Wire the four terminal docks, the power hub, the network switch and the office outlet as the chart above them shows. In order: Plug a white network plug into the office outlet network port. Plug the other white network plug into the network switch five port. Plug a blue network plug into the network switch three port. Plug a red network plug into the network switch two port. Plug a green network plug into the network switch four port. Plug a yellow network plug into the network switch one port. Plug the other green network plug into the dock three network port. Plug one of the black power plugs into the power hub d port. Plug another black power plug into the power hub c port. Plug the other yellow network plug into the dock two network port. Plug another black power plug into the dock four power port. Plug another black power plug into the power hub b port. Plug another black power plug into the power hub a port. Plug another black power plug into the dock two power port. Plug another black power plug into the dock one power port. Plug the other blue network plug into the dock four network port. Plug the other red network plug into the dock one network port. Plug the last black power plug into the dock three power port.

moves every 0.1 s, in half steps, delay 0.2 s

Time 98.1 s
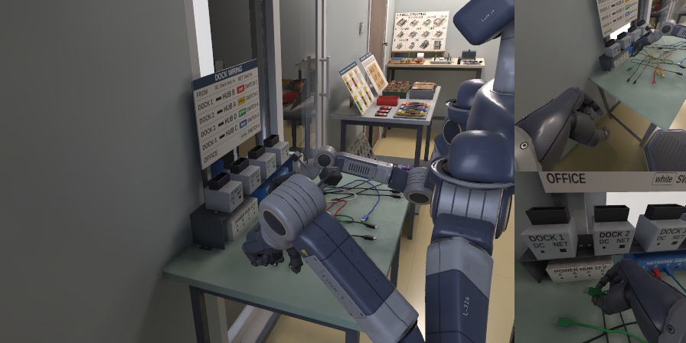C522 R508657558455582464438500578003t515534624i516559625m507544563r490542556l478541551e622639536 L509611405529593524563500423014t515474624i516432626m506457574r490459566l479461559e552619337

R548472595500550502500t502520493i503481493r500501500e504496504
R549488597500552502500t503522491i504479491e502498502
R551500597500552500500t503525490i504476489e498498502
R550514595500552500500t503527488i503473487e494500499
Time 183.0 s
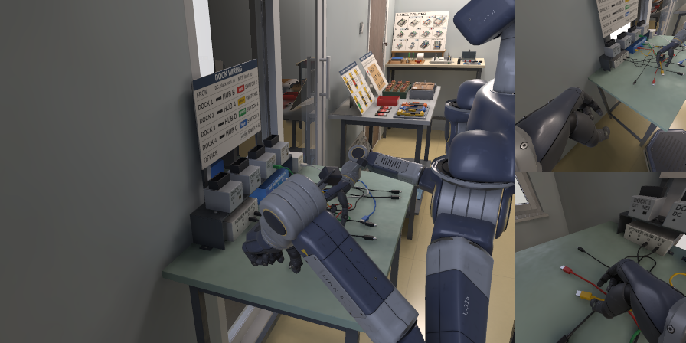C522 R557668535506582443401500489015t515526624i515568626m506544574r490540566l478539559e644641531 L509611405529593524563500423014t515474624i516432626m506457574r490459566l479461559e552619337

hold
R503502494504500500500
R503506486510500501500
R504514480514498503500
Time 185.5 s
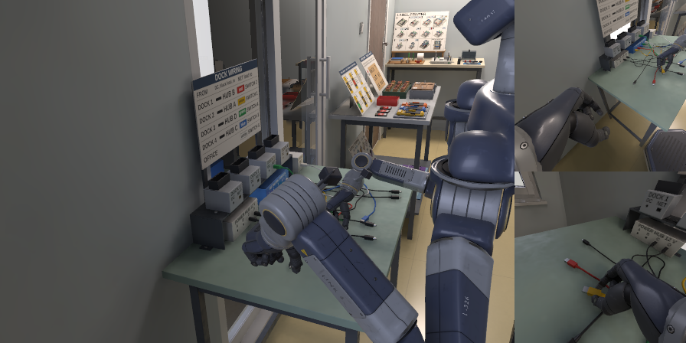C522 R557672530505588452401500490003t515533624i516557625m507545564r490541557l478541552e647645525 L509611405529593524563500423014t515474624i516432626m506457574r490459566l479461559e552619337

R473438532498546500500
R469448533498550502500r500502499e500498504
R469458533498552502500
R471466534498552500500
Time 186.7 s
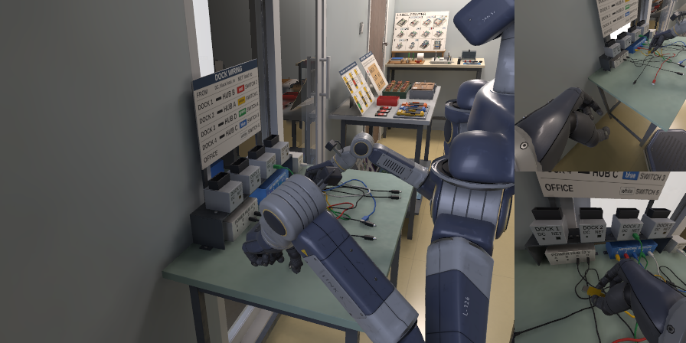C522 R535650551456585470445501584003t516533624i516557626m507545562r490543556l478542551e639646526 L509611405529593524563500423014t515474624i516432626m506457574r490459566l479461559e552619337

R467492531500554502500t503527489i505474488e446488519
R467490531500554502500t504528488i505473486
R467486529500552502500t504527489i504472486
R467484529500550502500
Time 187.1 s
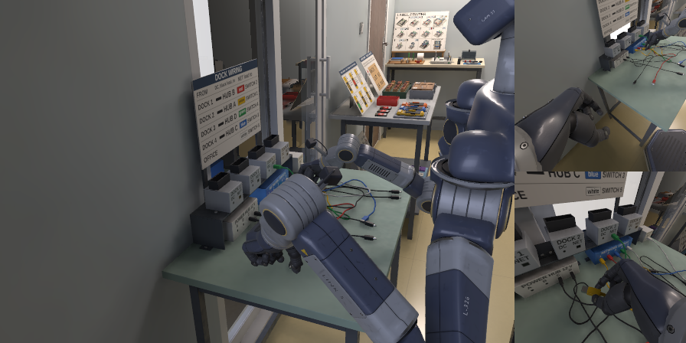C522 R527648559447584489483502598003t515534624i517557626m507545562r490543556l478542551e629645529 L509611405529593524563500423014t515474624i516432626m506457574r490459566l479461559e552619337

R467482531500550502500
R463482531502548502500t504521493i504480492
R459484530502546502500t504523491i504478490e420456519
R457492528500536502500t504525490i502475488
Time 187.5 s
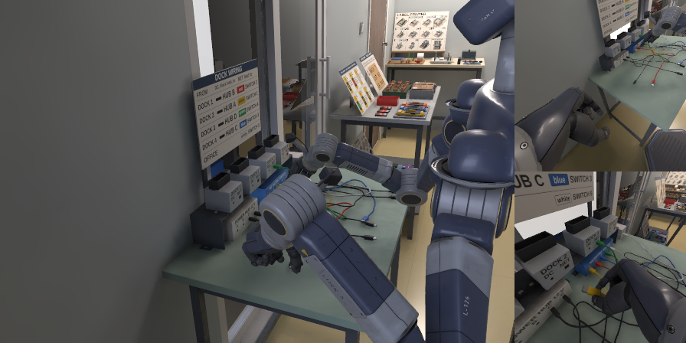C522 R519645567445583510521502598003t515533624i516557626m507545562r490543556l478542551e614639534 L509611405529593524563500423014t515474624i516432626m506457574r490459566l479461559e552619337

R459500526500524500500t505521492i498477489
R468504521500512500500t507524490i502474487
R477504514t507522491i503477489
R489504507t506520493i504480492
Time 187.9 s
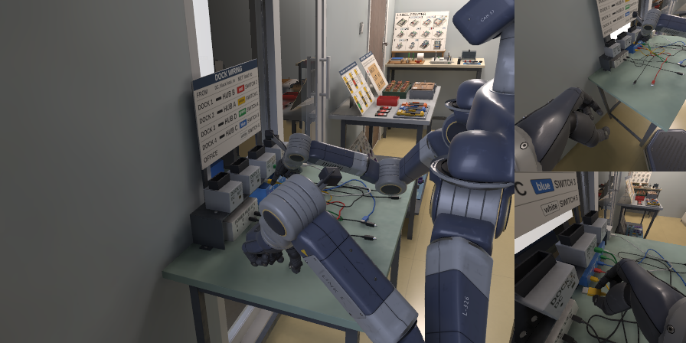C522 R510644573449583523543502590003t514534624i516557626m507545562r490543556l478542551e598631536 L509611405529593524563500423014t515474624i516432626m506457574r490459566l479461559e552619337

Rt504513496i502487495
Rt503512496
Ri497486494
Rt504513496i500486495
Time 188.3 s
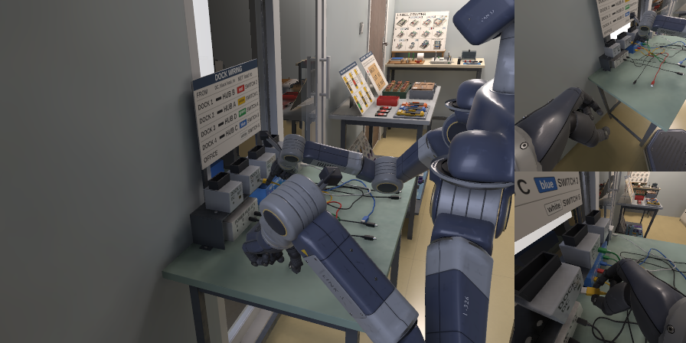C522 R507645575449583523544502590003t516533624i520558626m507545562r490543556l478542551e595629536 L509611405529593524563500423014t515474624i516432626m506457574r490459566l479461559e552619337

hold
R502498500500502500500
R502498500498506496500
R500498500495512491500
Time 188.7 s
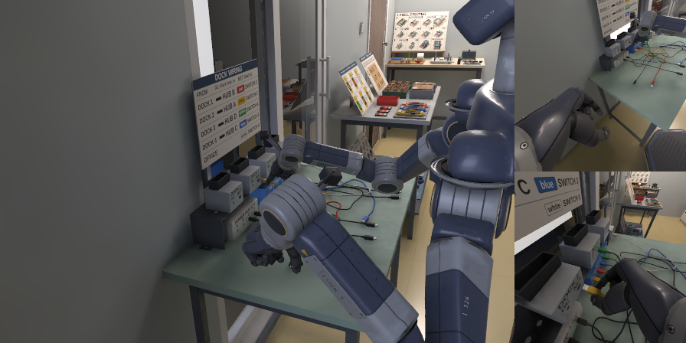C522 R507645575449583523544502590003t518533624i516558626m507545562r490543556l478542551e595629536 L509611405529593524563500423014t515474624i516432626m506457574r490459566l479461559e552619337

R498496500491518487500
R498496498489522485500t501512496
R498496498489520487500t501514496i502485495
R500496500493514491500t501512496i502486495
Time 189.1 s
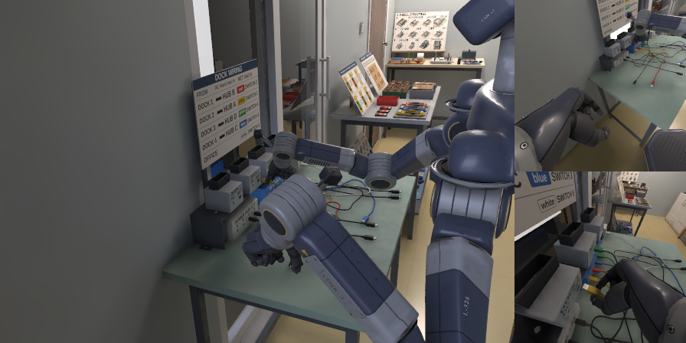C522 R507645575457587524553503585003t518533624i516558626m507545562r490543556l478542551e590625535 L509611405529593524563500423014t515474624i516432626m506457574r490459566l479461559e552619337

R502498500496508496500
R502498498498502498500
hold
hold
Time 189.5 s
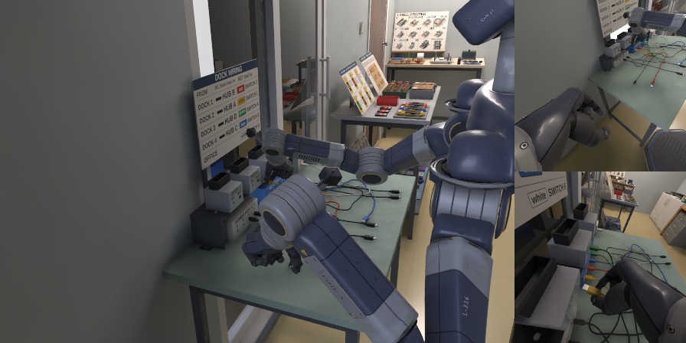C522 R507644574465591523561503579003t517533624i516558626m507545562r490543556l478542551e583620534 L509611405529593524563500423014t515474624i516432626m506457574r490459566l479461559e552619337

hold
hold
hold
hold
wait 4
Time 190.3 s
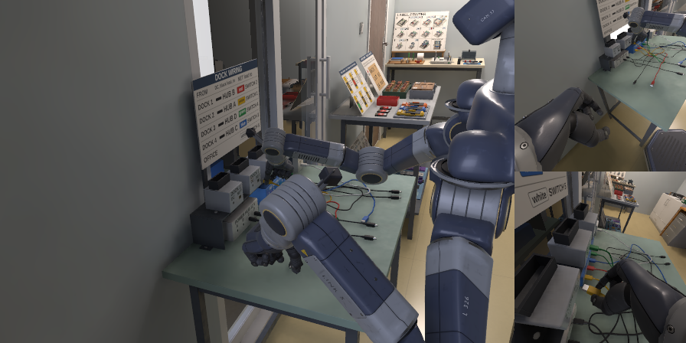C522 R507644574465591523561503579004t517533624i516558626m507545562r490543556l478542551e583620534 L509611405529593524563500423014t515474624i516432626m506457574r490459566l479461559e552619337

hold
hold
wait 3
Rt501512497
hold
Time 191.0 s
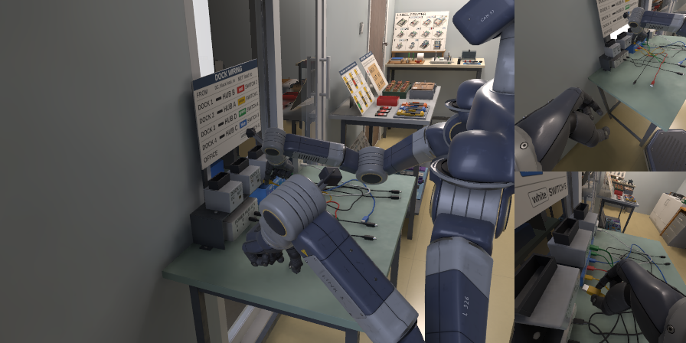C522 R507644574465591523561503579004t517533624i516558626m507545562r490543556l478542551e583620534 L509611405529593524563500423014t515474624i516432626m506457574r490459566l479461559e552619337

hold
hold
R502500502502494498500
R500500504505488494500
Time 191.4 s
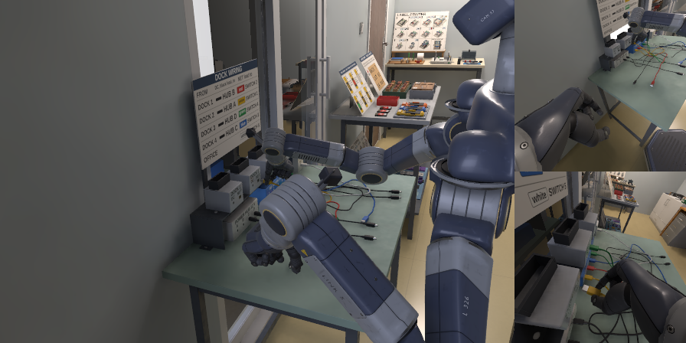C522 R507644574465591523561503579004t516533624i516558626m507545562r490543556l478542551e583620534 L509611405529593524563500423014t515474624i516432626m506457574r490459566l479461559e552619337

R500498504507484495500
R498498502509480495500
R498500502509480495500
R498498504507482495500e511498511
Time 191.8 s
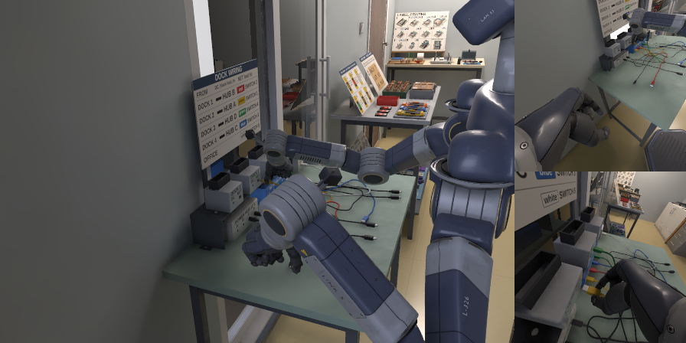C522 R506644575466591523553498585004t516533624i516558626m507545562r490543556l478542551e584621535 L509611405529593524563500423014t515474624i516432626m506457574r490459566l479461559e552619337

R497498506504488496500
R495498506502494498500
R494498503
R494498501
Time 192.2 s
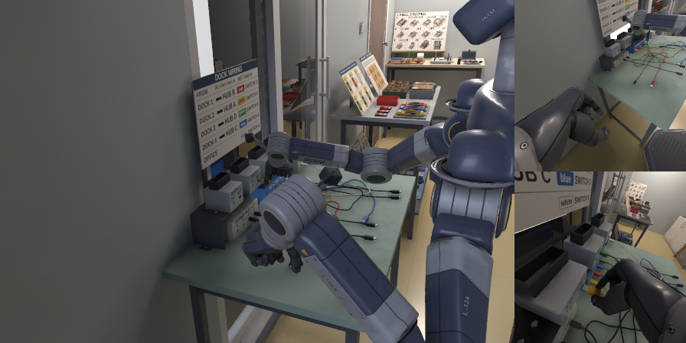C522 R505644576467591524543492590004t516533624i516558626m507545562r490543556l478542551e587621537 L509611405529593524563500423014t515474624i516432626m506457574r490459566l479461559e552619337

hold
Rt502516495i502484494
Rt503519493i503481492
Rt503521492i504478491
R500498500t504527488i505472486
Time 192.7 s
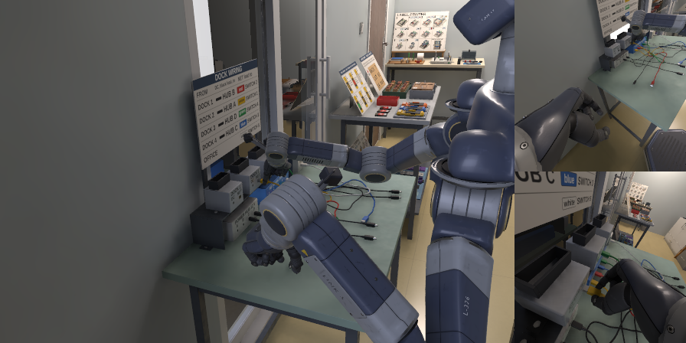C522 R504644576467591523542492590004t516533624i516558626m507545562r490543556l478542551e586620536 L509611405529593524563500423014t515474624i516432626m506457574r490459566l479461559e552619337

R496498500t506539480i509462476m500500501
R490500497502502500500t506539479i509460475
R486500497t507539479i509459474
R486498499500502502500
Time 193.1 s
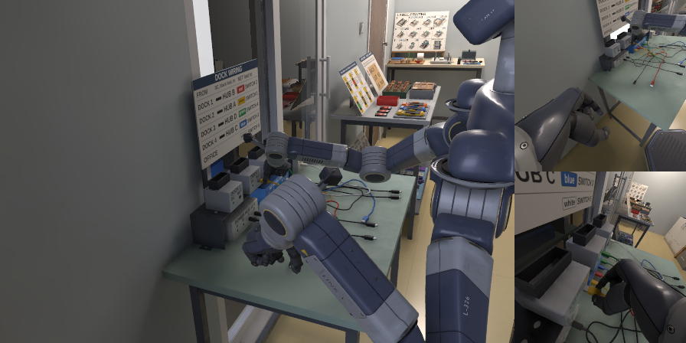C522 R504644576467591524542492590002t515534624i516558626m507545563r490543556l478542551e585620536 L509611405529593524563500423014t515474624i516432626m506457574r490459566l479461559e552619337

R490498499
hold
hold
hold
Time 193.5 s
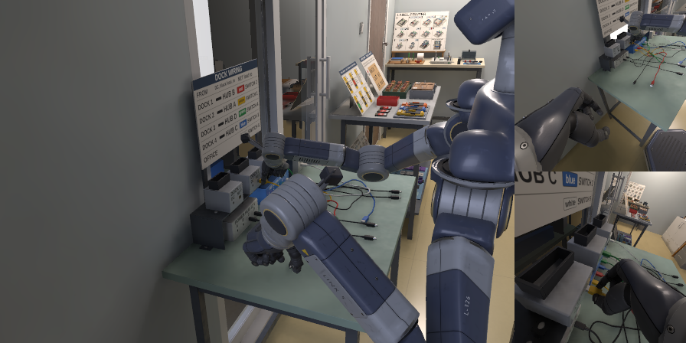C522 R502644576467591525544492589001t515536623i516559626m507545563r490543556l478542551e583619535 L509611405529593524563500423014t515474624i516432626m506457574r490459566l479461559e552619337

R492498499
R490498499
R486498501500500500500
R482498500500502502500t508536481i510457473m500500499
R478498500502502502500
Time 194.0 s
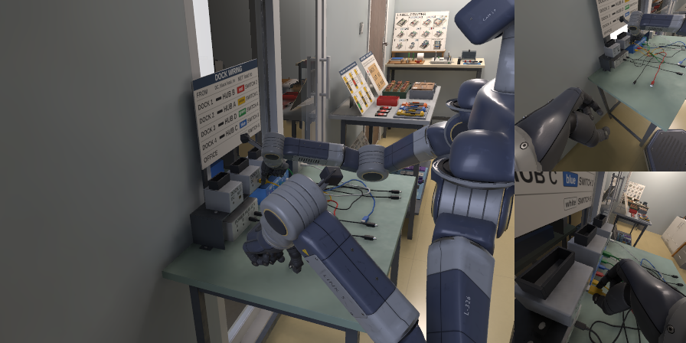C522 R502645576468591525545492589001t514537623i516559626m507545563r490543556l478542551e583618535 L509611405529593524563500423014t515474624i516432626m506457574r490459566l479461559e552619337

R476498502502500502500
R482500500500500502500t506536480i510457474
hold
R486500501
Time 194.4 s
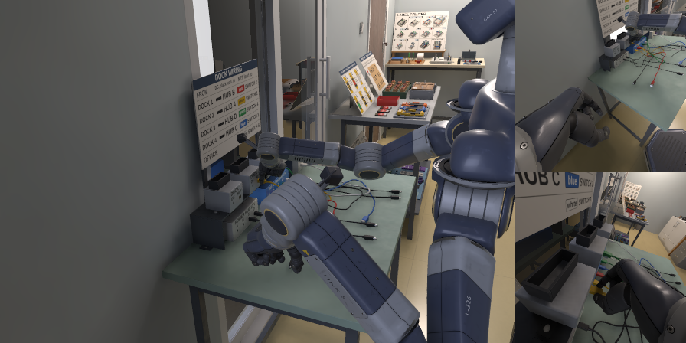C522 R500644577469591526547491588000t513538623i515561626m507545563r490543556l478542551e580616534 L510611405529593524563500423014t515474624i516432626m506457574r490459566l479461559e552619337

hold
Rt508533482i509457475
R494500501t509531484i509459477
R500500500t508529486i508460479
R506500501t508528486i508462480
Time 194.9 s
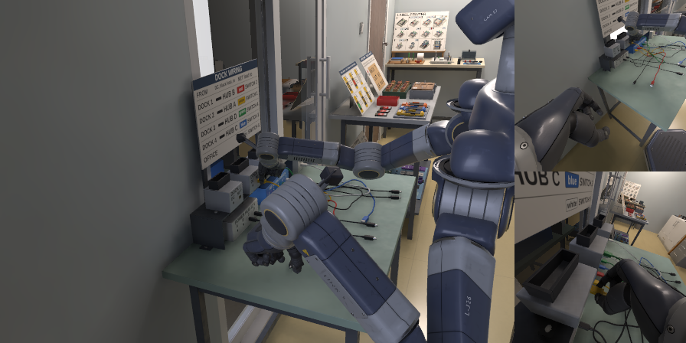C522 R500644577469591526548492587000t511539622i515561626m507545562r490543556l478542551e579616533 L510611405529593524563500423014t515474624i516432626m506457574r490459566l479461559e552619337

R510500501t507528487i508463481
Rt506528487i507464482
Rt505528487i507465483
Rt504522491i505472488
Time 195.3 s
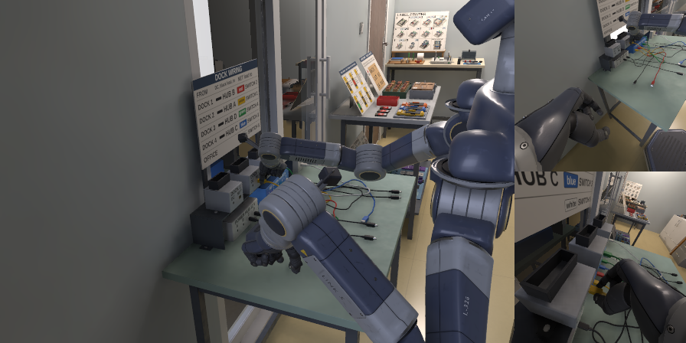C522 R501644577467591526547492588001t513537623i515560626m507545562r490543556l478542551e581618534 L509611405529593524563500423014t515474624i516432626m506457574r490459566l479461559e552619337

Rt503516494i504478491
Rt502510497i502486495
Rt500504499i500495499
Rt499500500i498501500
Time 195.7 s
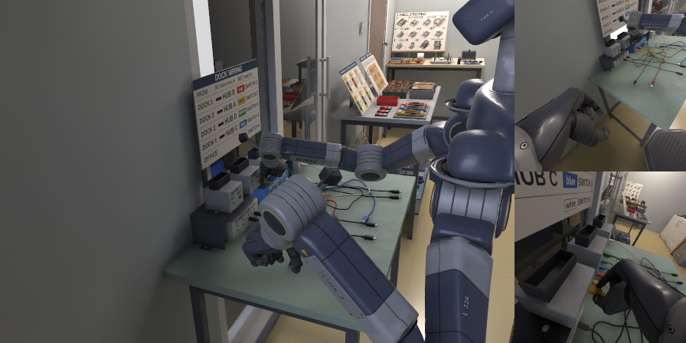C522 R501644577468591526547492588001t514536623i518560627m507545562r490543556l478542551e582618535 L509611405529593524563500423014t515474624i516432626m506457574r490459566l479461559e552619337

Rt499499500i499502500
Rt500498499i499503499
Rt499497499i498503499
Rt500495500i498503499m500499505r500498504l501498503
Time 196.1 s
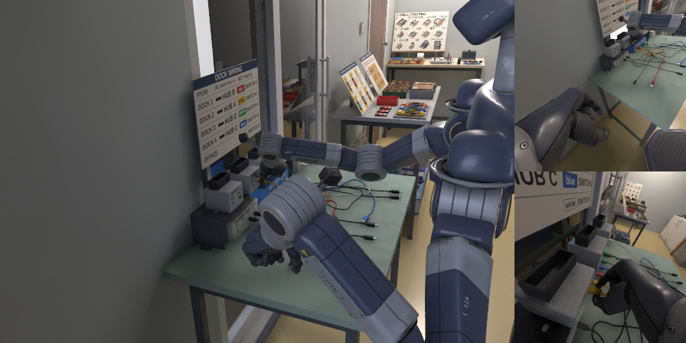C522 R501644577467591526547492588005t514534624i517562627m507545562r490543556l478542551e582618535 L509611405529593524563500423014t515474624i516432626m506457574r490459566l479461559e552619337

Rt501497501i499501500m500499504l500499503
Rm500499508r500498507l501498505
Ri500499500m500500505r500500504l500499503
R502498500m500500503r500500504
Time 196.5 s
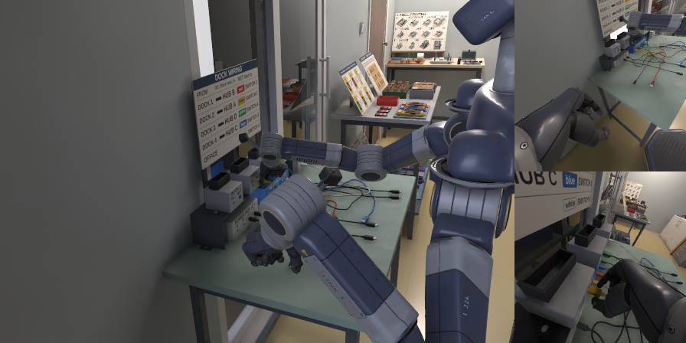C522 R501644577468591526547492588010t514530624i515565626m507544566r490541559l478541554e582618535 L509611405529593524563500423014t515474624i516432626m506457574r490459566l479461559e552619337

Rm499500502r500500502l500500502
R504496500m499500502r500500502
R508488497m500500502r500500502
R517476491m500500502l501500502
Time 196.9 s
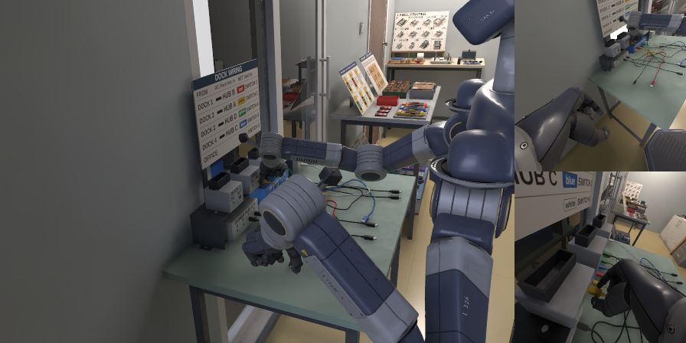C522 R501644577468591526547492588010t515530624i515564626m506544571r490541564l478540557e582618535 L509611405529593524563500423014t515474624i516432626m506457574r490459566l479461559e552619337

R530464485m500500502r500499501
R544460482500498500500
R571470496500488502500e562528530
R597486517500478504500e601548535
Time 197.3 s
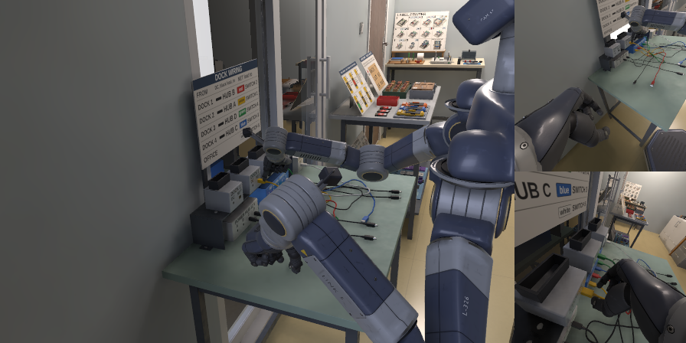C522 R506638574467591526546492588009t515530624i515564626m506543574r490541566l479539559e584619536 L509611405529593524563500423014t515474624i516432626m506457574r490459566l479461559e552619337

R609510540499468506500e630564524
R609528558499460508500e646566503
R604532572497458510500e644558485
R597528577497456510500e627544473
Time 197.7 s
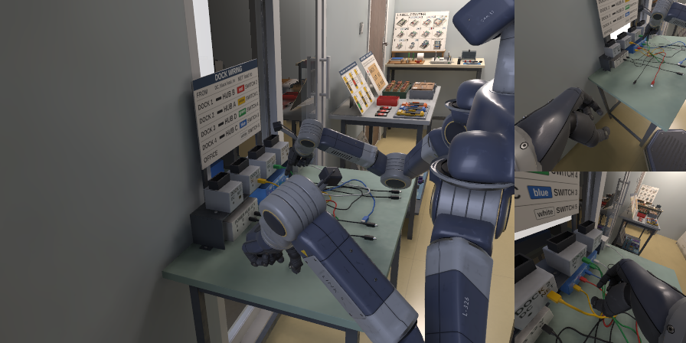C522 R526638579460590519529493596009t515530624i515564626m506543574r490540566l479539559e604629542 L509611405529593524563500423014t515474624i516432626m506457574r490459566l479461559e552619337

R595528581497454510500e609528472
R593528585495454510500
R588534588495454510500
R580540592495454510500
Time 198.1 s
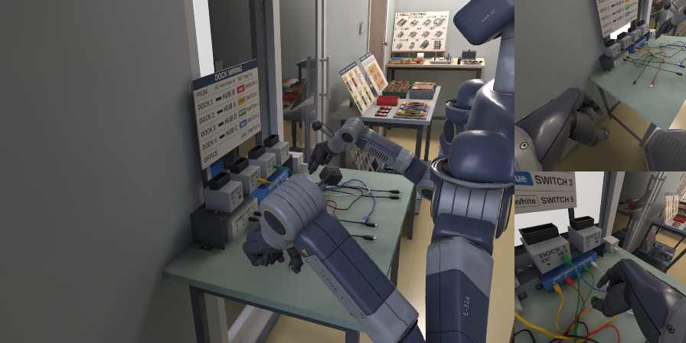C522 R547644596451587500495497600009t515530624i515564626m506543574r490540566l479539559e633639537 L509611405529593524563500423014t515474624i516432626m506457574r490459566l479461559e552619337

R566550588495458508500
R553560581495464506500
R533566561495472506500
R515568537498480504500
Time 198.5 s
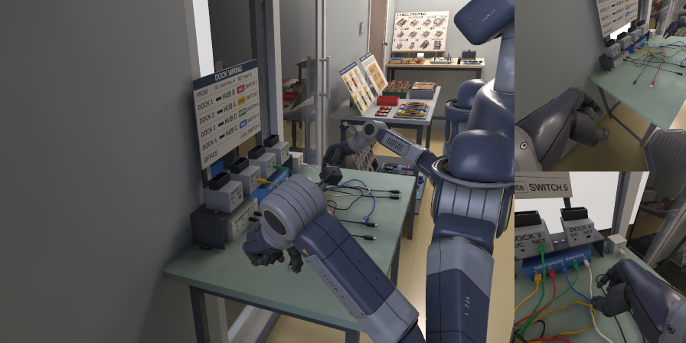C522 R562654614449583480463499593009t515530624i515564626m506543574r490540566l479539559e644635539 L509611405529593524563500423014t515474624i516432626m506457574r490459566l479461559e552619337

R503558516
R496540502500496500500e490498503
R494520495
hold
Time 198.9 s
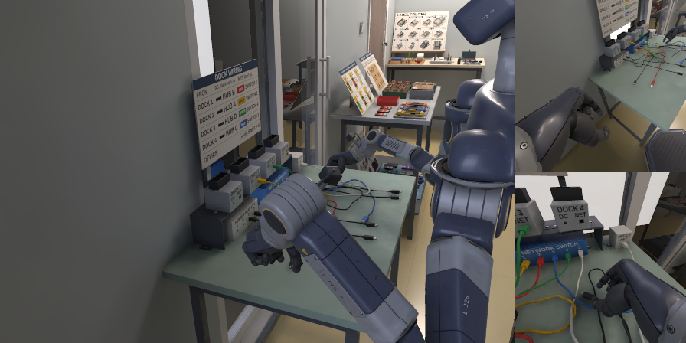C522 R565668622449582472452500588009t515530624i515564626m506543574r490540566l479539559e640631544 L509611405529593524563500423014t515474624i516432626m506457574r490459566l479461559e552619337

R502500498
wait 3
R500498498
R498498496
hold
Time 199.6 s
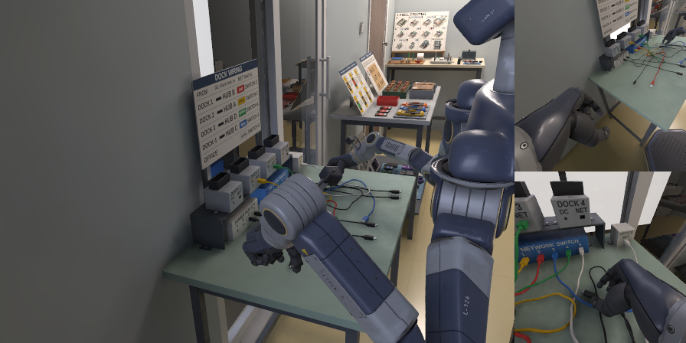C522 R565670621450582472451500587009t515530624i515564626m506543574r490540566l479539559e639631544 L509611405529593524563500423014t515474624i516432626m506457574r490459566l479461559e552619337

hold
hold
R496510496500504500500
R489522491500508500500t500504500i501494500
R485528489500510500500i501493500
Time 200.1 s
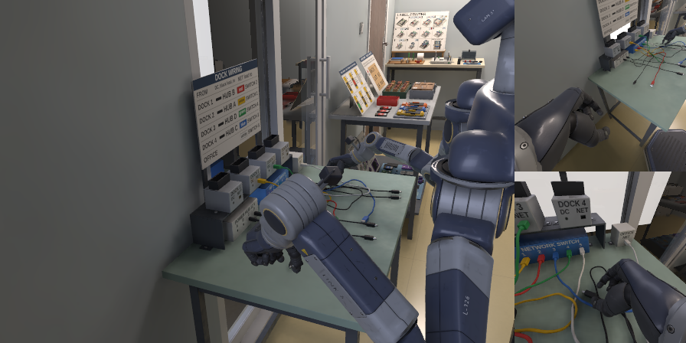C522 R565670621450582472451500587009t515530624i515564626m506543574r490540566l479539559e639631544 L509611405529593524563500423014t515474624i516432626m506457574r490459566l479461559e552619337

R487526489502510500500t500504500i501493499
R493516493t500504500i501493499
R498504498500502500500t500501500i500497499
Rt501511497i502488496m500500499r500500499l500500499
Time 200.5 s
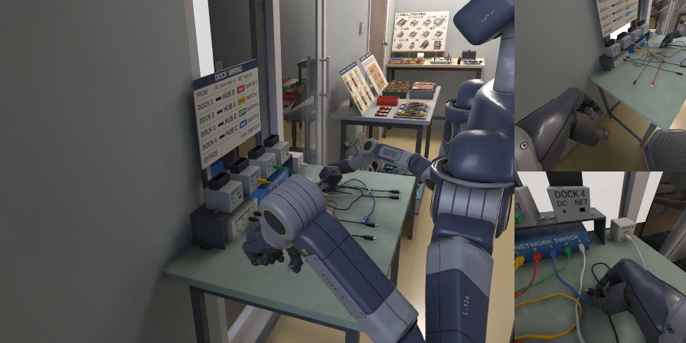C522 R562675619448582476457500590003t515533624i516558626m506544574r490540566l479539559e638635540 L509611405529593524563500423014t515474624i516432626m506457574r490459566l479461559e552619337

Rt502522492i504477490m500500497r500500497l500500497
Rt503529488i506471486
Rt502528488m500500497r500500497l501500497
Rm500500497r500500497l501501498
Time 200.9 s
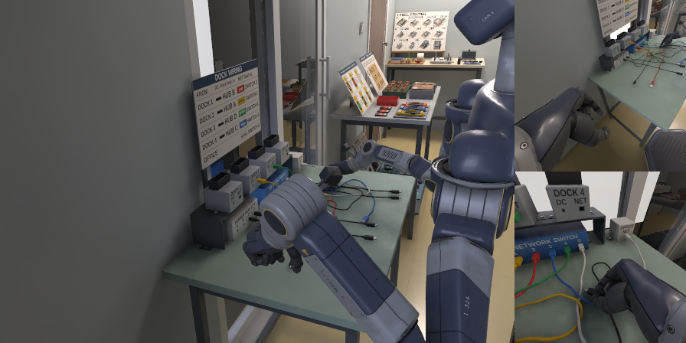C522 R561675619448582476458500591001t516534624i517556625m506544573r490540565l479540558e638635540 L509611405529593524563500423014t515474624i516432626m506457574r490459566l479461559e552619337

Rm500500497l501501498
Rt502528488m500500497r500500497l500500498
hold
Rm500500497r500501497l500500498
hold
R500502498t502529488m500500497r500501498l500501498
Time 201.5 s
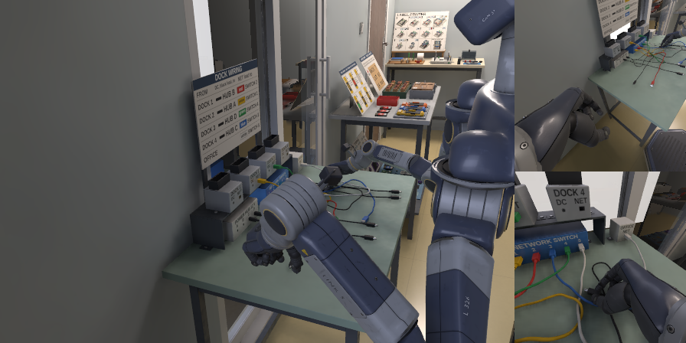C522 R561675619448582476458500591000t516534624i516555625m506544567r490540559l479540553e638635540 L509611405529593524563500423014t515474624i516432626m506457574r490459566l479461559e552619337

R500492498
R500478498m500501498r499501499l500501499
R494456499500508500500t503525490i505475488m500501498l500501499
R486440501500520500500t502517494i503483493r500501499
R474436502500532500500t502513496i503486495r500501499
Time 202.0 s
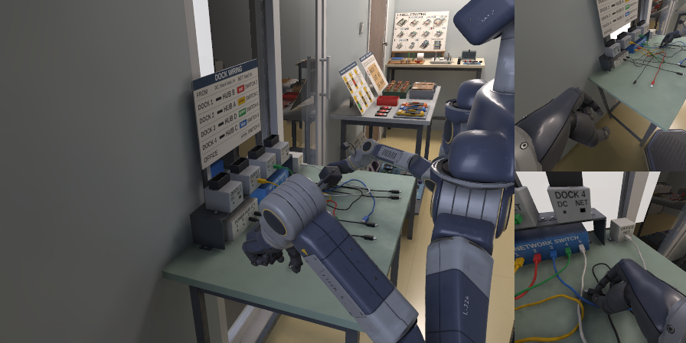C522 R561673619448582476458500591000t515535624i516555625m506544564r490541557l478541551e639635540 L509611405529593524563500423014t515474624i516432626m506457574r490459566l479461559e552619337

R464442503500544500500t502515495i503485494r500502499e492498503
R456446502500548500500t502518494i503481493
R456444502500550502500t503521493i503479491
R455444504500552502500t503523491i504476489
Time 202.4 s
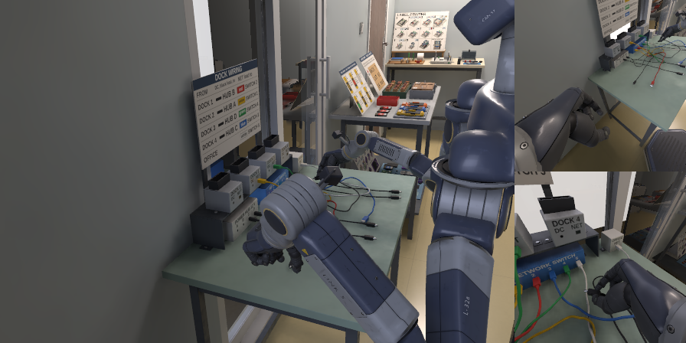C522 R555661620444582489480500598001t515535624i517556626m506545562r490543556l478542551e639635540 L509611405529593524563500423014t515474624i516432626m506457574r490459566l479461559e552619337

R457446506500552500500t504526489i505474487
R457448506500548500500t504529487i506472485
R457456506500544500500
R455474512500532500500t504525490i504475488e440462523
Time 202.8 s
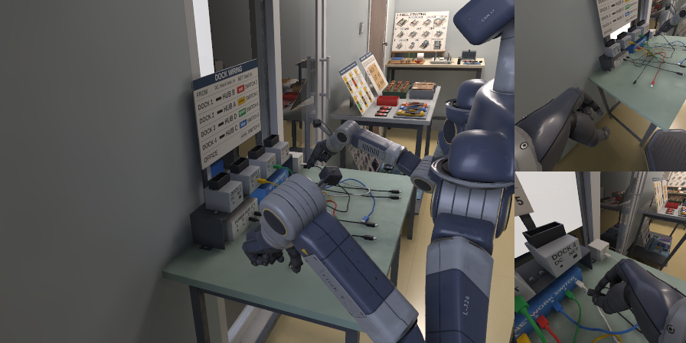C522 R545649622443582511518500598000t514535624i516555626m506545562r490544556l478542551e628633543 L509611405529593524563500423014t515474624i516432626m506457574r490459566l479461559e552619337

R454492516500520500500t505527489i506473487e448462519
R465504515t504520493i504480492
R477506510t503513496i502486495
R489504505
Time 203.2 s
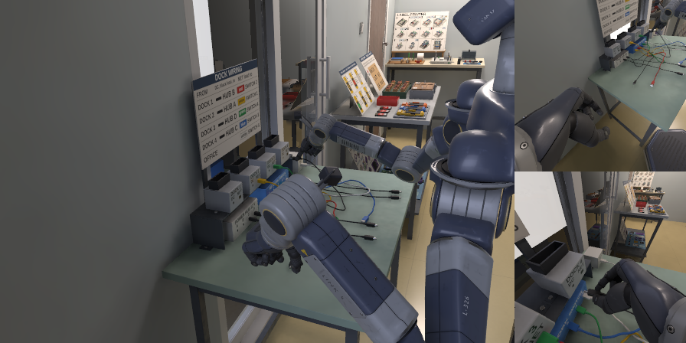C522 R535643625447582524542500591000t514535624i516555626m506545562r490544556l478542551e615625548 L509611405529593524563500423014t515474624i516432626m506457574r490459566l479461559e552619337

R498498500502500502500
R502498498
hold
hold
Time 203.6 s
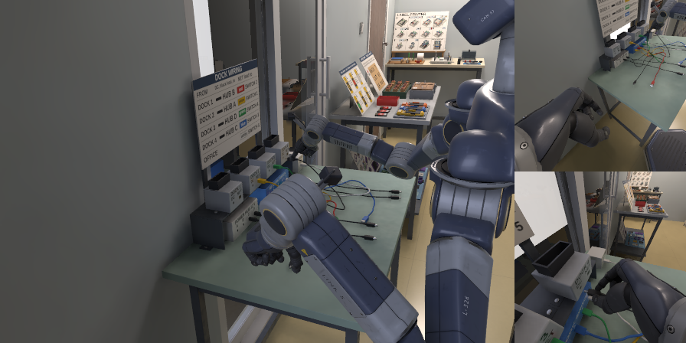C522 R532644627447581525543500590001t514534624i516556626m506545562r490544556l478542551e612623549 L509611405529593524563500423014t515474624i516432626m506457574r490459566l479461559e552619337

hold
hold
hold
R502500500
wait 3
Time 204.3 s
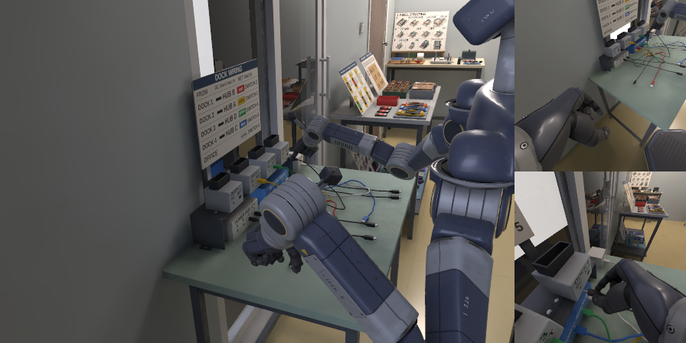C522 R532644627447581525543500590001t514534624i516556626m506545562r490544556l478542551e612624548 L509611405529593524563500423014t515474624i516432626m506457574r490459566l479461559e552619337

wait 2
R498496500498506498500
R496496502498512498500
R494494503500514498500
R492496503498512498500
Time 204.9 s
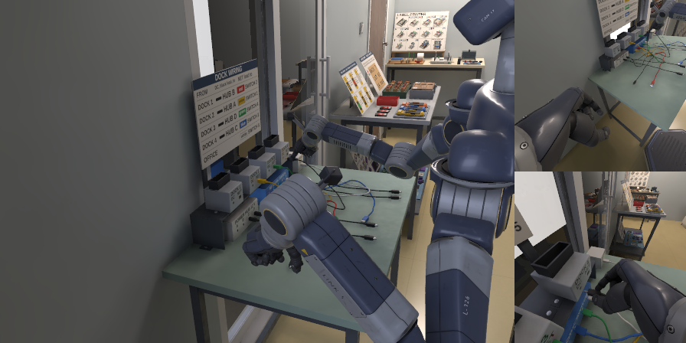C522 R531644627449582526545500589001t514534624i516556626m506545562r490544556l478542551e611623549 L509611405529593524563500423014t515474624i516432626m506457574r490459566l479461559e552619337

R494496501498508498500
R494498501
R496498502
R494498499
